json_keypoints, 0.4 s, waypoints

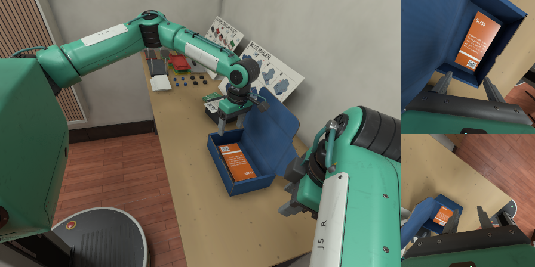R 627 -242 215, 1 16 -99, -70 -70 -12, 44. L 654 83 126, 0 -1 -100, -96 -29 0, 77. Base. Camera 365 -372 573, 27 68 -68, 95 -29 8
{"right": {"points": [626.5, -261.1, 333.9, 649.6, -219.3, 219.3, 604.7, -263.9, 211.7]}, "left": {"points": [654.1, 84.6, 246.1, 608.1, 69.4, 126.1, 700.4, 97.5, 126.0]}, "base": [0.0, 0.0, 0.000]}

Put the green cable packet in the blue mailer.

{"right": {"points": [626.4, -260.9, 333.9, 649.6, -219.3, 219.3, 604.7, -263.9, 211.7]}, "left": {"points": [638.5, 188.8, 249.8, 602.1, 155.4, 130.3, 674.2, 219.6, 129.4]}, "base": [0.0, 0.0, -0.001]}
